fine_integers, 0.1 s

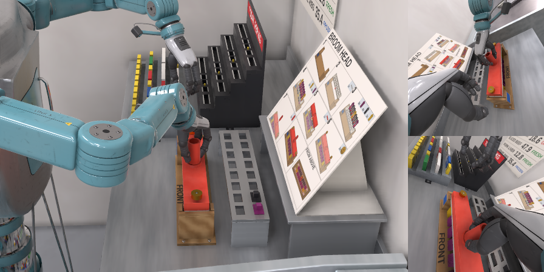R 509 -14 131, 0 -1 -100, 67 75 -1, 22, tips 15 26 124, 24 62 125, 7 65 126. L 488 186 213, 0 0 -100, -62 79 0, 40, tips 15 -19 124, 24 -74 125, 6 -74 125. Base. Camera 460 -1185 899, 5 85 -52, 100 -5 2
50852,-1443,13107,-11212,-29345,174,2214,1514,2641,12379,2427,6208,12509,683,6502,12570,48771,18613,21286,-10288,29655,-2,3998,1514,-1902,12401,2352,-7418,12496,629,-7381,12475,0,0,0

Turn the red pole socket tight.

50854,-1441,13106,-17336,-26188,41,735,1671,4154,11952,2274,5416,12296,627,5440,12176,48746,18581,21319,-10286,29645,-3,4002,1498,-1917,12401,2348,-7345,12497,633,-7389,12471,-5,4,-1
